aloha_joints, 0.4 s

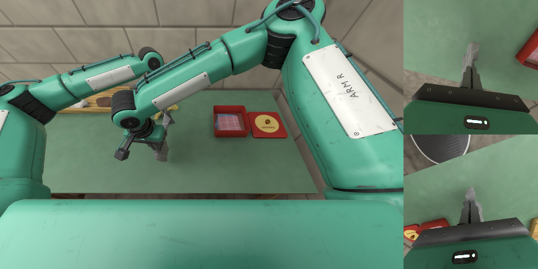R joints 108 -10 -104 103 99 -72 115, 381 174 230, 9 -1 -100, 11 99 0, 3. L joints 84 39 -82 99 93 -98 -111, 573 174 230, -14 -2 -99, 15 -99 0, 2. Torso joints 684. Base. Head 0 54. Camera 129 3 664, 58 0 -81, 0 -100 0
[1.463, 0.672, -1.438, 1.724, 1.625, -1.704, -1.937, 0.02, 1.892, -0.166, -1.820, 1.796, 1.736, -1.251, 2.013, 0.03, 0.684, 0.000, 0.000, 0.000, 0.002, 0.948]

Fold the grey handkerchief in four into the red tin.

[1.427, 0.613, -1.456, 1.725, 1.586, -1.665, -1.882, 0.05, 1.879, -0.115, -1.882, 1.893, 1.681, -1.193, 2.059, 0.05, 0.684, 0.000, 0.000, 0.000, 0.003, 0.948]
